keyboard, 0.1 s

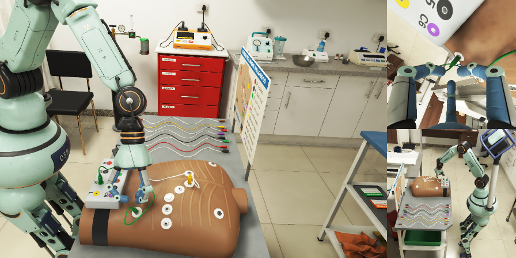R -118 496 471, 7 89 -45, 97 3 22, 25, tips 0 -21 133, 17 10 133, -18 10 132. Base. Camera 631, 3 50 86, 100 -6 0

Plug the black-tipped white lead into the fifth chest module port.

> d8 r7 w14 i1 e2 l1
